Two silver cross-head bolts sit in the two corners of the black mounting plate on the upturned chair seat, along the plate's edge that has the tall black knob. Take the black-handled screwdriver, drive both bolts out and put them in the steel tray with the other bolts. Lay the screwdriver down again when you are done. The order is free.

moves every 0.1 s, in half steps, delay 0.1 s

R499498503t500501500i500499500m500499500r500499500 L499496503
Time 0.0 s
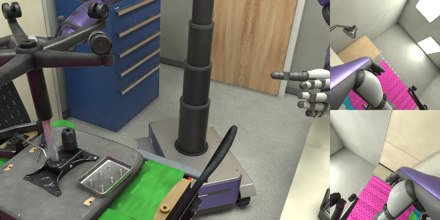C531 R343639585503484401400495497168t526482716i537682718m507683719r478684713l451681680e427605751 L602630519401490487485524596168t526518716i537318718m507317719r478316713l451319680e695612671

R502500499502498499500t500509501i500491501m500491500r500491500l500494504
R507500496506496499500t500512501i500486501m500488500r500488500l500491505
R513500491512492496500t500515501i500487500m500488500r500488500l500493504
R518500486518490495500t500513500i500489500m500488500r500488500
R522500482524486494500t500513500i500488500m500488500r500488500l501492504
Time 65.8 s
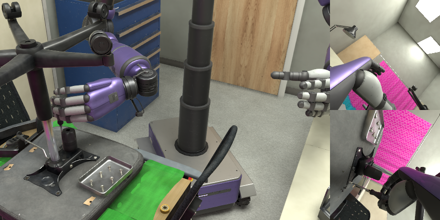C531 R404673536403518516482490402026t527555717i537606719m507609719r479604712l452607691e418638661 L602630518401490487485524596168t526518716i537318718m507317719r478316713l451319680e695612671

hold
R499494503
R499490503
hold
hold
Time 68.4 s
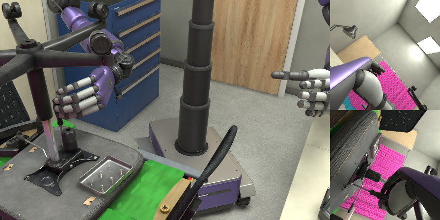C531 R403674537413519454545489411027t526555717i537606719m507609719r479605713l452607691e370606680 L602630519401490488485524596168t526518716i537318718m507317719r478316713l451319680e695612671

R489506513501464502500e428422470
R488506511501464502500
R488506511500464500500
R488506511500464500500
R485506510503464501500
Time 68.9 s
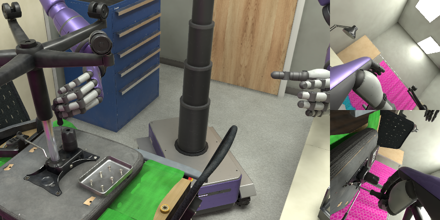C531 R403674538435518426573489433027t526555717i537606719m507609719r479605713l452607691e350581673 L602630519401490488485524596168t526518716i537318718m507317719r478316713l451319680e695612671

R484506508503464501500
R484506508501466502500
R484506508501466502500t504528491i499483494m500494497r500495498
R485506506501466502500
R484506504501466502500
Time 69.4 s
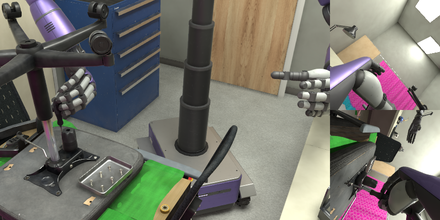C531 R402674539465518408592489463027t526555717i537606719m507609719r479605712l452607691e340559657 L602630519401490487485524596168t526518716i537318718m507317719r478316713l451319680e695612671

R483506502501468502500
R488506502501482502500
hold
hold
hold
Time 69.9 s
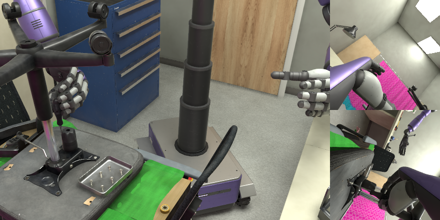C531 R401674539484518403598490482026t526555717i537606719m507609719r479605712l452607691e339552650 L602630519401490487485524596168t526518716i537318718m507317719r478316713l451319680e695612671

R499492503
R499482503500502500500
R504482500500514500500
R511490499500530500500
R513496500498538501500
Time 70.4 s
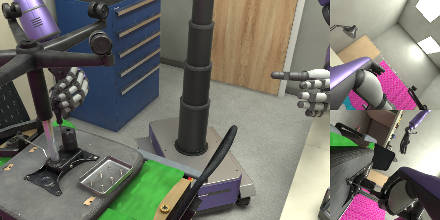C531 R401672538476519405596490474026t528555717i537606719m507609719r479603712l452607691e338553652 L602630518401490487485524596168t526518716i537318718m507317719r478316713l451319680e695612671

R513496500497538499500
R512496498499536498500e529588557
R512496498499536498500e536590549
R513494495499534498500t502528491i499482494r500498499
R512496496499534498500
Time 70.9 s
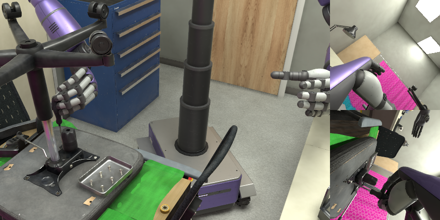C531 R401672538442518421579491440026t528555717i537607719m507609719r479603712l452607691e347575670 L602630519401490487485524596168t526518716i537318718m507317719r478316713l451319680e695612671

R512498496498534496500
R511498494498534496500
R510496493499534498500
R510496493499534498500
R510498493499534498500e590600487
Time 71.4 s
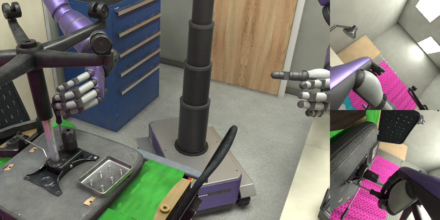C531 R402672538418518445554490417026t528555717i537606719m507609719r479604712l452607691e366602680 L602630519401490487485524596168t526518716i537318718m507317719r478316713l451319680e695612671

R509498491499536498500e596598477
R506498490500536500500e602592470
R506498490502536499500t501528491m501495498e604586462
R506496490499536498500
R504498491499536498500
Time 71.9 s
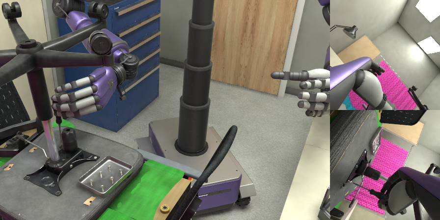C531 R403672537404518476522490403026t527555717i537606719m507609719r479604712l452607691e391624675 L602630519401490487485524596168t526518716i537318718m507317719r478316713l451319680e695612671

R504498491499536498500
R503498489500536500500
R503496489500536500500
R502496490499532498500
R502498495501520497500
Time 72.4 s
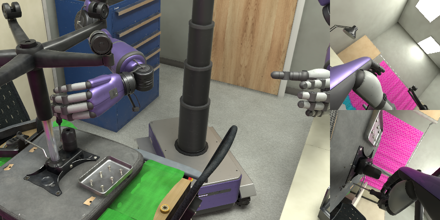C531 R403672536402518511487489401026t527555717i537606719m508609719r478604712l452607691e416637662 L602630519401490487485524596168t526518716i537318718m507317719r478316713l451319680e695612671

hold
R500502504
R499506503
hold
R498502501498498501500
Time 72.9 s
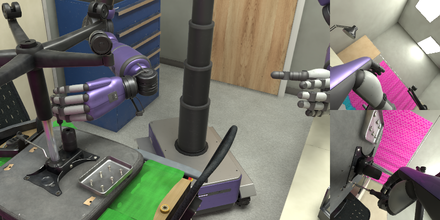C531 R403673536403519517481490402026t527555717i537606719m508609719r478604712l452607691e418637660 L602630519401490487485524596168t526518716i537318718m507317719r478316713l451319680e695612671

R499498503
hold
R499498503t500528491r500498500
hold
R499496503
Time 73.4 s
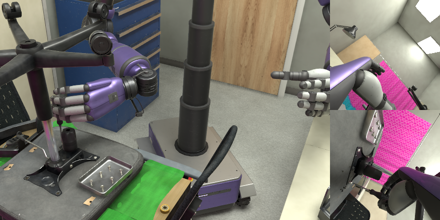C531 R403673536403518516482490402026t527555717i537606719m508609719r478604712l452607691e417637661 L602630519401490487485524596168t526518716i537318718m507317719r478316713l451319680e695612671

R499492503
R499490503
R500494504e507502474
R500500504
R499506503r501496499
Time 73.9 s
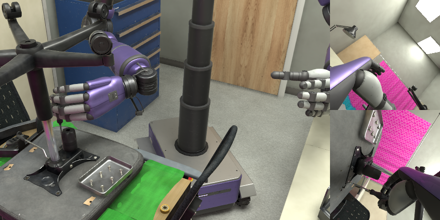C531 R403672536403519516482490402026t527555717i537606719m508609719r478604712l452607691e416637660 L602630519401490487485524596168t526518716i537318718m507317719r478316713l451319680e695612671

R497506504
R499502503
hold
hold
hold
R499502503
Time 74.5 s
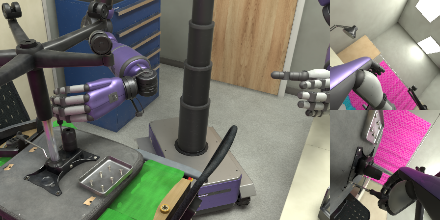C531 R403673537403518516482490402026t527555717i537606719m508609719r479604712l452607691e417637660 L602630519401490487485524596168t526518716i537318718m507317719r478316713l451319680e695612671

R499506503
hold
hold
R499494503
R499486503
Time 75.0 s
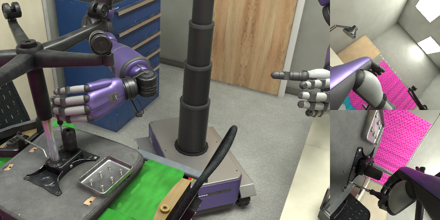C531 R403674537403518516482489402026t527555717i537606719m508609719r479604712l452607691e417637660 L602630519401490487485524596168t526518716i537318718m507317719r478316713l451319680e695612671

R499486503
hold
R499502503
R498508501
hold
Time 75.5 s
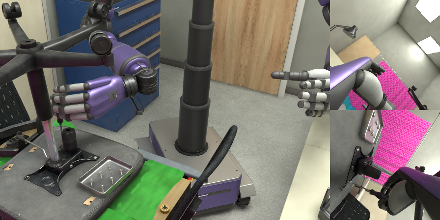C531 R403672537403519516482490402026t527555717i537606719m508609719r479604712l452607691e417637660 L602630519401490487485524596168t526518716i537318718m507317719r478316713l451319680e695612671

hold
hold
hold
R499504503
R500508504
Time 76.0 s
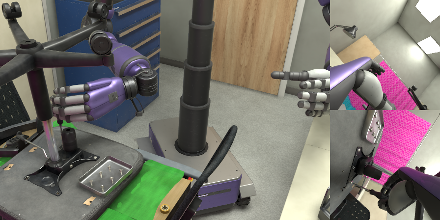C531 R403673536403518516482489402026t527555717i537606719m508609719r479604712l452607691e417637660 L602630519401490487485524596168t526518716i537318718m507317719r478316713l451319680e695612671

hold
hold
R499504503
hold
hold
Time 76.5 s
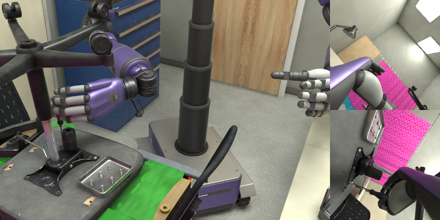C531 R403674537403518516482489402026t527555717i537606719m508609719r479604713l452607691e417637660 L602630519401490487485524596168t526518716i537318718m507317719r478316713l451319680e695612671

R499496503
R499488503
R499486503
R499490503
R499500503
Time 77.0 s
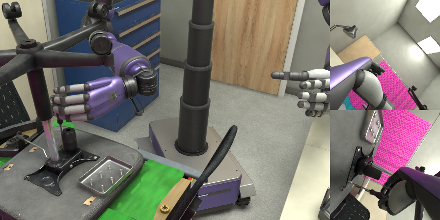C531 R404672537403519516482490402026t527555717i537606719m508609719r479604712l452607691e417637661 L602630519401490487485524596168t526518716i537318718m507317719r478316713l451319680e695612671

R499506503
R499506503
hold
hold
hold
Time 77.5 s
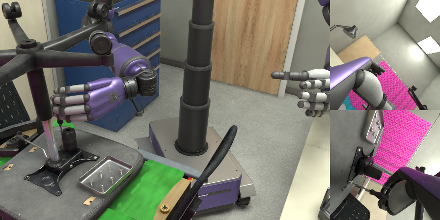C531 R404673537403518516482489402026t527555717i537606719m508609719r479604712l452607691e417637661 L602630519401490487485524596168t526518716i537318718m507317719r478316713l451319680e695612671

R499504503
R499508503
hold
hold
hold
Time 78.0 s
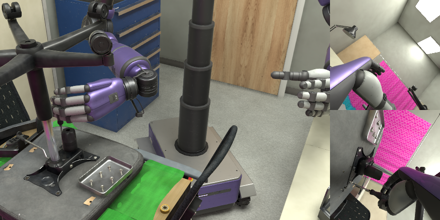C531 R404674537403518516482489402026t527555717i537606719m508609719r479604713l452607691e417637661 L602630519401490487485524596168t526518716i537318718m507317719r478316713l451319680e695612671

R499494503
R499486503
R497486504
R496494502
R496504502
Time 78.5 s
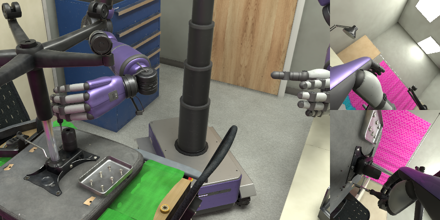C531 R403672537403519516482490402026t527555717i537606719m508609719r479604713l452607691e417637661 L602630519401490487485524596168t526518716i537318718m507317719r478316713l451319680e695612671

R498508501
hold
hold
hold
hold
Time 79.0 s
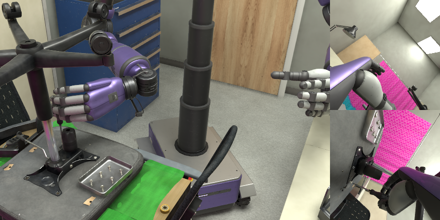C531 R403673537403518516482489402026t527555717i537606719m508609719r479604713l452607691e417637661 L602630519401490487485524596168t526518716i537318718m507317719r478316713l451319680e695612671

R499504503
R500508504
hold
hold
Rt500528491m500495499r500496498
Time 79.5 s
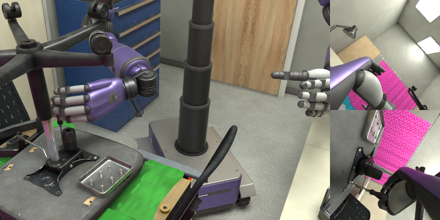C531 R403674537403518516482489402026t527555717i537606719m508609719r479604713l452607691e417637661 L602630519401490487485524596168t526518716i537318718m507317719r478316713l451319680e695612671

hold
hold
R499496503
R499488503
R497486504
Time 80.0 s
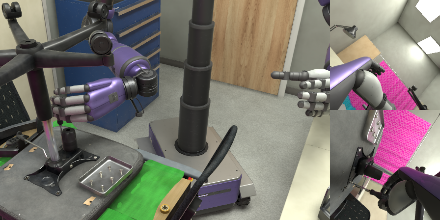C531 R403673537403518516482490402026t526555717i537606719m507609719r478604712l452607691e417637661 L602630519401490487485524596168t526518716i537318718m507317719r478316713l451319680e695612671

R499490503
R501500502
R501508502
hold
hold
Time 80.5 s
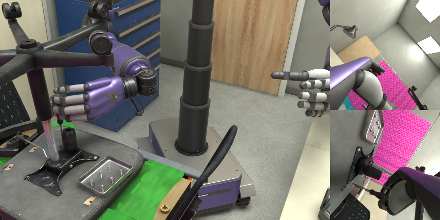C531 R403673537403518516482490402026t526555717i537606719m507609719r478604712l452607691e417637661 L602630518401490487485524596168t526518716i537318718m507317719r478316713l451319680e695612671

R499498503
hold
hold
R499502503
R499506503
R499506503
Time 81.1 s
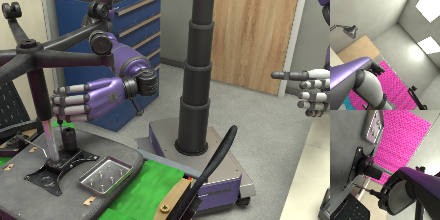C531 R403674537403518516482489402026t526555717i537606719m507609719r478604712l452607691e417637661 L602630519401490487485524596168t526518716i537318718m507317719r478316713l451319680e695612671

hold
hold
R499494503
R499486503
R499486503
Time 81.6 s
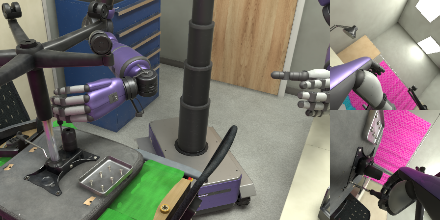C531 R403673537403518516482490402026t526555717i537606719m507609719r478604712l452607691e417637661 L602630519401490487485524596168t526518716i537318718m507317719r478316713l451319680e695612671

R501492502
R501502502e512502471
R501508502
hold
hold
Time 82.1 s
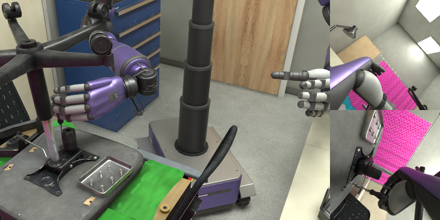C531 R404673537403518516482490402026t526555717i537606719m507609719r478604712l452607691e417637661 L602630518401490487485524596168t526518716i537318718m507317719r478316713l451319680e695612671

hold
hold
R499504503
R499508503
hold
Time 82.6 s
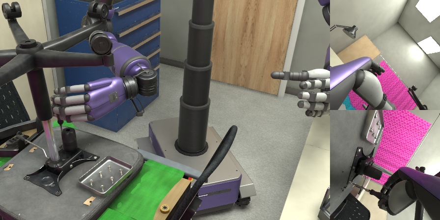C531 R404674537403518516482489402026t526555717i537606719m507609719r478604712l452607691e417637660 L602630519401490487485524596168t526518716i537318718m507317719r478316713l451319680e695612671

hold
hold
R499494503
R497486504502498499500
R497486506500486500500
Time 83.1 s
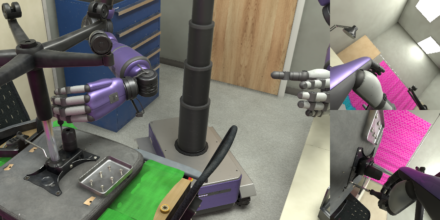C531 R404673537403518516482490402026t526555717i537606719m507609719r478604712l452607691e416637661 L602630519401490487485524596168t526518716i537318718m507317719r478316713l451319680e695612671

R495492512500472500500
R496498518498462501500
R496500518498460501500
R495500516498462501500
R493500513499464503500e414448517
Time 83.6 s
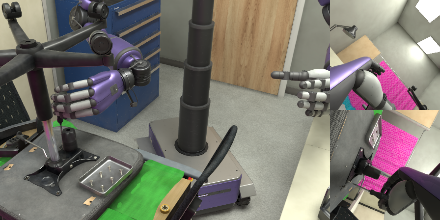C531 R404672537403519487511490401026t526555717i537606719m507609719r478604712l452607691e394626675 L602630519401490488485524596168t526518716i537318718m507317719r478316713l451319680e695612671

R493500513501464502500e414442508
R492500515500464500500e417438505
R489498514500464500500e419432499
R489500513498464501500e423428490
R489500510498464501500
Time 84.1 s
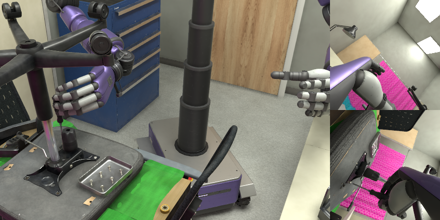C531 R403672538413519455544490411026t526555717i537606719m507609719r478604712l452607691e368605680 L602630519401490488485524596168t526518716i537318718m507317719r478316713l451319680e695612671

R489500510501468502500
R493500508501480502500
hold
R497504504
R498506501
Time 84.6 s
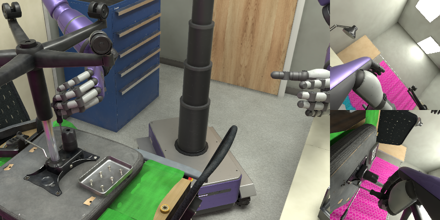C531 R402672538424518438562490422026t526555717i537606719m507609719r478604712l452607691e358593678 L602630519401490487485524596168t526518716i537318718m507317719r478316713l451319680e695612671

hold
R499500503500502500500
hold
hold
R499504503
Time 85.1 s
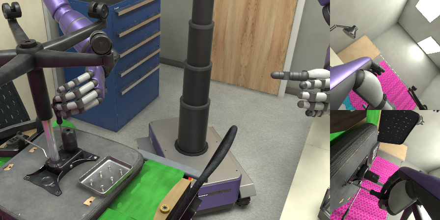C531 R402673538423518439560490421026t526555717i537606719m507609719r478604712l452607691e359594679 L602630519401490487485524596168t526518716i537318718m507317719r478316713l451319680e695612671

R497508504
hold
hold
hold
R498494501
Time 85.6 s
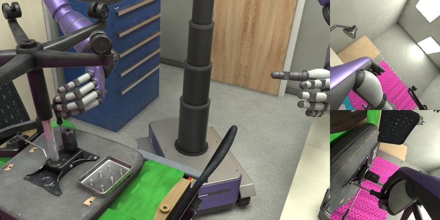C531 R402674538423518439560490421026t526555717i537606719m507609719r478604712l452607691e359595679 L602630519401490487485524596168t526518716i537318718m507317719r478316713l451319680e695612671

R498486501500502500500
R501486497500516500500t502528491m500494497r501497499
R506492495500530500500
R510496493500538500500e596608486
R509498491500540500500
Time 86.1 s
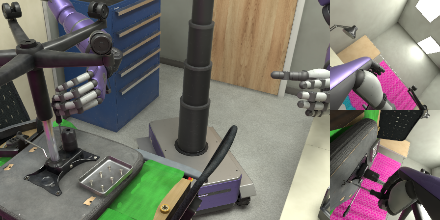C531 R402672538415518451548490413026t527555717i537606719m507609719r479604712l452607691e370607680 L602630519401490487485524596168t526518716i537318718m507317719r478316713l451319680e695612671

R506498490499538498500
R507498492499538498500
R507498492500538500500
R506498490500536500500
R505498488500536500500
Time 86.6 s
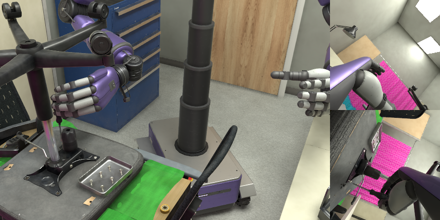C531 R403672538403518485513490401026t527555717i537606719m507609719r479604712l452607691e397628673 L602630519401490487485524596168t526518716i537318718m507317719r478316713l451319680e695612671

R503498489499536498500e603552424
R502498490499536498500
R501496488499536498500
R501498488499538498500e607532415
R499496489502538499500e622528421
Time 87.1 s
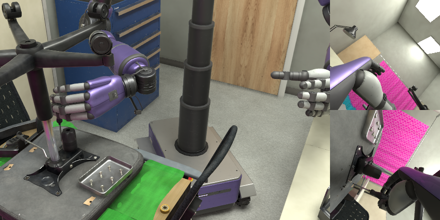C531 R403672537404518520478489403026t527555717i537606719m507609719r479604712l452607691e422639657 L602630519401490487485524596168t526518716i537318718m507317719r478316713l451319680e695612671

R500498491502536499500e613518419
R500498491499532498500
R499498494499518498500
hold
R498502505
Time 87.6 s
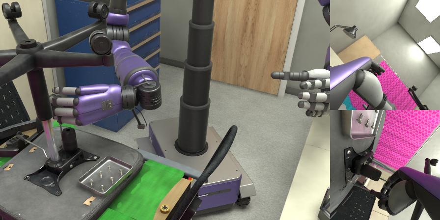C531 R403672536413518547451490413026t527555717i537606719m507609719r479604712l452607691e439641644 L602631518401490487485524596168t526518716i537318718m507317719r478316713l451319680e695612671

R498506505
L499498503
hold
hold
hold
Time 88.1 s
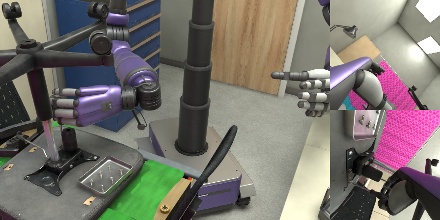C531 R403673536413518545453490412026t527555717i537606719m507609719r479604712l452607691e439641645 L602630519401490487485524596168t526518716i537318718m507317719r478316713l451319680e695612671

R500502500
R500508500
hold
hold
hold
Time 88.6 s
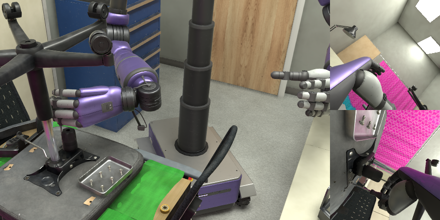C531 R403674536413518545453490413026t526555717i537606719m507609719r479604712l452607691e439641645 L602630519401490487485524596168t526518716i537318718m507317719r478316713l451319680e695612671

hold
R499494503
R499486503500498500500
R499486507500484500500
R500492513500470500500
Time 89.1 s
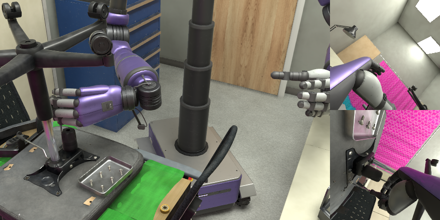C531 R403672535412518543455490412026t527555717i537606719m507609719r479604712l452607691e436641648 L602630519401490487485524596168t526518716i537318718m507317719r478316713l451319680e695612671

R501498520498464501500
R499498516499464503500
R498500514499464503500
R497500513499464503500
R497500515499464503500
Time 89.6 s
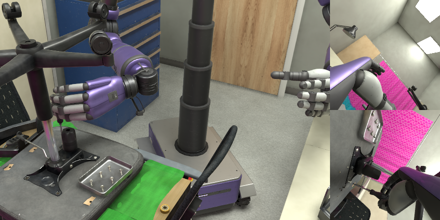C531 R404672536403519511486490401026t527555717i537606719m507609719r479604712l452607691e417637669 L602630518401490488485524596168t526518716i537318718m507317719r478316713l451319680e695612671

R495498516501464502500
R494498514500464500500e415458531
R494498514498464501500e413452523
R492500515498464501500
R491500514499464503500
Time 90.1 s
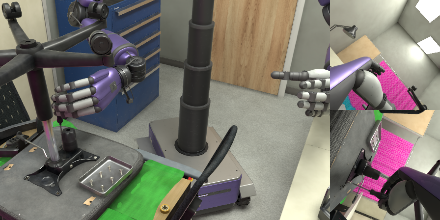C531 R403672537405519477521490403026t527555717i537606719m507609719r479604712l452607691e390623682 L602630519401490488485524596168t526518716i537318718m507317719r478316713l451319680e695612671

R490498512499464503500
R490498512500464500500
R490498512500464500500
R488498511498466501500
R488498511498466501500e426424471
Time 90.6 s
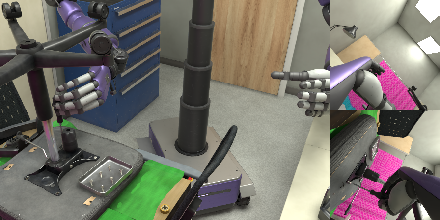C531 R403672538418519446553490416026t527555717i537606719m507609719r479604712l452607691e366600686 L602630519401490488485524596168t526518716i537318718m507317719r478316713l451319680e695612671

R487500509501468502500
R491500505501480502500
hold
R498502501
R498506501
